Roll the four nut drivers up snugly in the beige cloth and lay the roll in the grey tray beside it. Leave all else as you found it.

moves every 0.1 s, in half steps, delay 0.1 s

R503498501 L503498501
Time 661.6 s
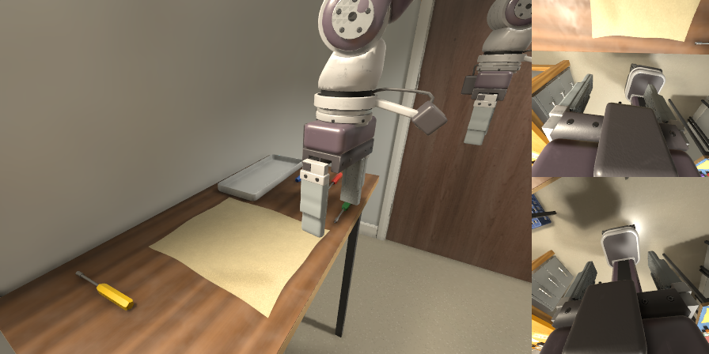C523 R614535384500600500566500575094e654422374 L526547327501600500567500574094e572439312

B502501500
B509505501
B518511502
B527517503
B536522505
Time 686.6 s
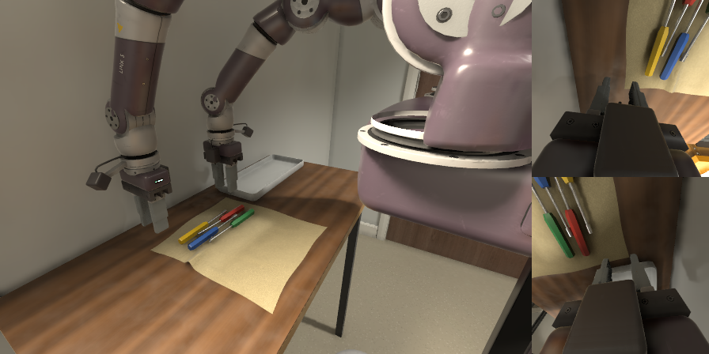C523 R473576409501600500418500557036e524472397 L443576364500600501582500443036e479463342

R488534499501488502500 L516530474498488501500
R490534498499490503500 L515534477500490500500
R495530498499494503500 L510532484500494500500
R498526501 L505528493
R502518499 L504518498
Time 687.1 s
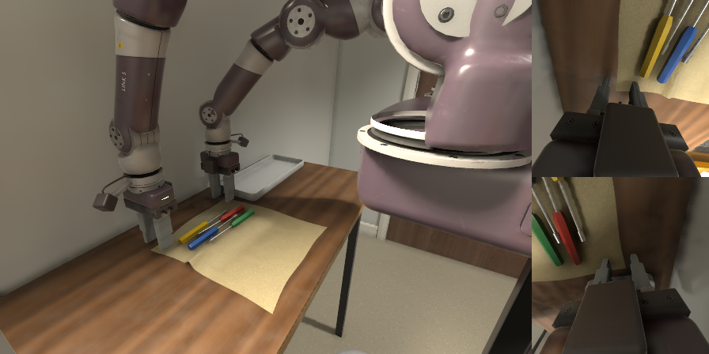C523 R471584409500600500413500550036e522482397 L446585359500600500587500450036e477468341

R503508501 L504508500
hold
hold
R506506499500500500488 L506506499500500500488
R509504496500500500478 L507504496500500500478
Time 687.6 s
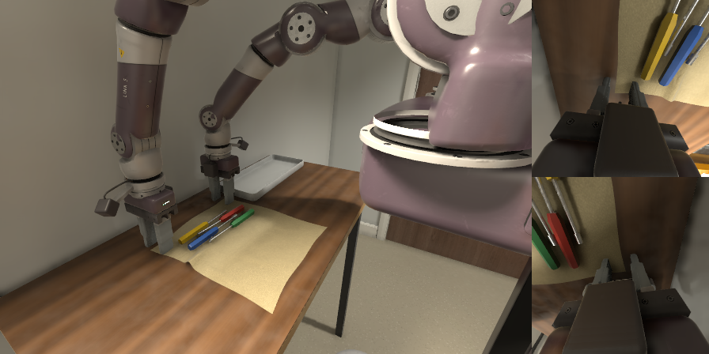C523 R470585409499600500413499550036e522482397 L446586359500600500587500450036e477468342

R511504495 L507502496
R511504495500500500464 L507502496500500500493
R511504495 L509502496500500500493
hold
R506504499 L508502498
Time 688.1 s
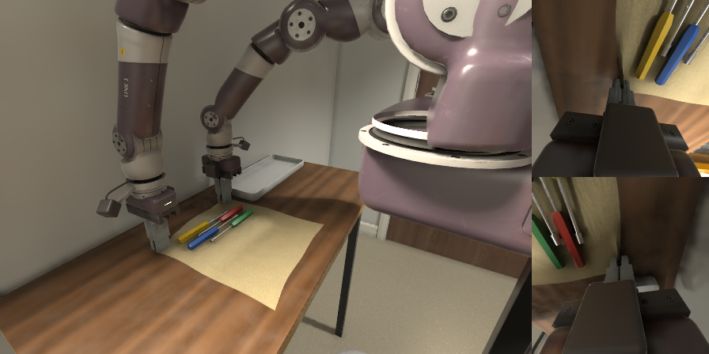C523 R472585408499600500413499550002e523481397 L447586358500600500587500450004e478468341

hold
hold
hold
R513484496 L511486495
R521466489 L518470491
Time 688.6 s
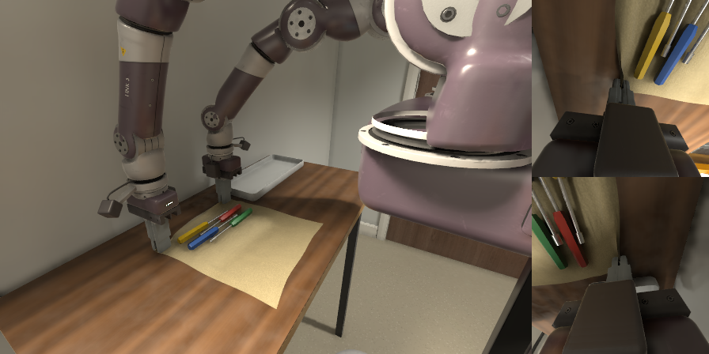C523 R472585408499600500413499550002e523480397 L448586358500600500587500450004e478467341

R531454482 L525456488500500500495
R542456477 L535456480500500500500
R549466473 L542466477
R553478471 L546476475
R553490471 L547488474
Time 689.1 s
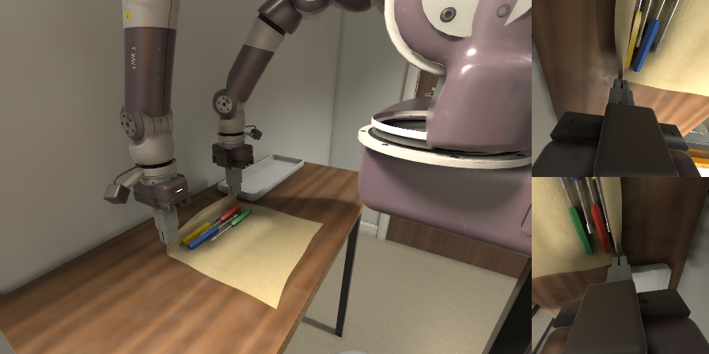C523 R483575402499600500413499550002e527463394 L457576353500600500587500450002e483455338

R549498473 L544496476
R547506477 L542504477
R545510478 L541510480
R537512479 L532514484
R531514482 L529516486
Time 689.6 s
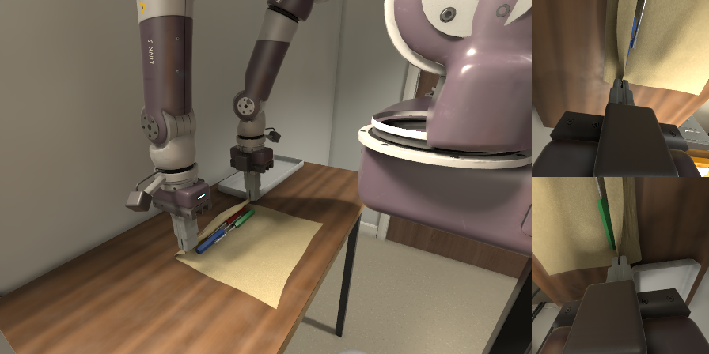C523 R494577395499600500413499550002e529459390 L467578347500600500587500450002e485453337

R527516487 L522516487
R523516488 L521514489
R514508493 L513508494
hold
hold
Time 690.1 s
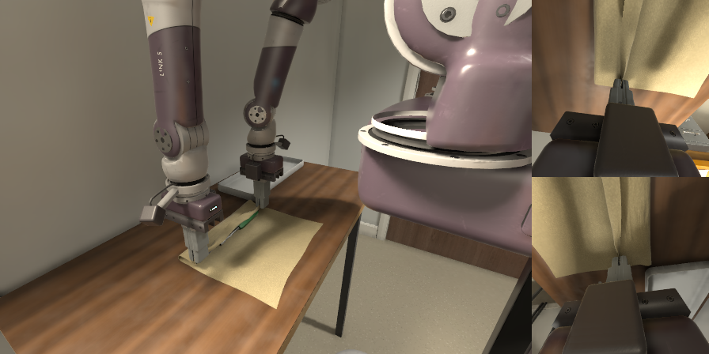C523 R498580393499600500413500550002e529460389 L471581345500600500587500450002e485455337

L503498501
hold
R503500501500500500520 L503498501500500500520
hold
hold
